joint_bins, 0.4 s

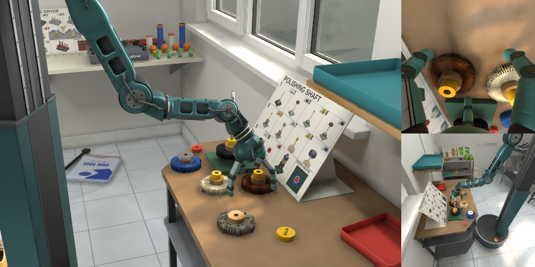R joints -21 16 66 -25 -46 -136, 516 141 32, 4 5 -100, -99 17 -3, 135, tips 0 -75 153, 66 38 152, -66 38 153. Torso joints 775. Base. Camera 578 -1120 749, -15 90 -40, 99 16 0

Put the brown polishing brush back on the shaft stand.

128 130 118 124 135 133 234 128 128 128 128 128 128 128 128 128 128 128 128 128
